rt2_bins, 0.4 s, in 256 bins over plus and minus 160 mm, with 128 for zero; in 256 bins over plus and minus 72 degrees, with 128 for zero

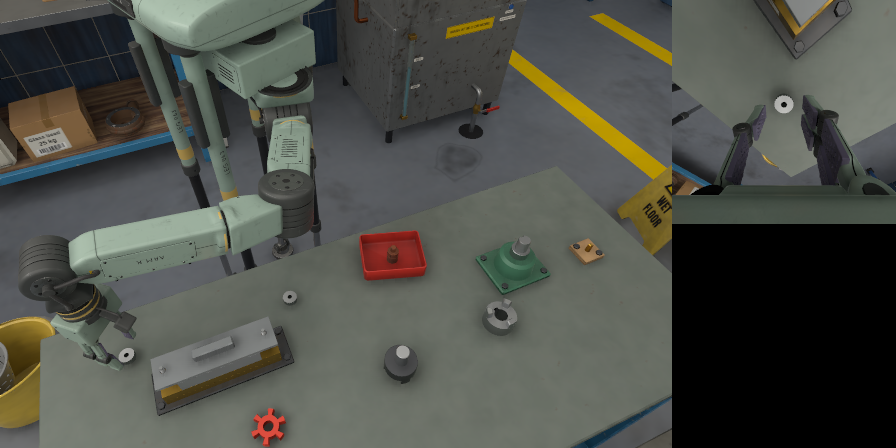R 417 -562 915, 0 0 -100, 49 -87 0, 46. Base. Camera 958 -509 1670, -48 43 -77, 68 73 -2

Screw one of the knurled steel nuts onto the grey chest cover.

0 128 128 120 128 128 132 157 128 128 128
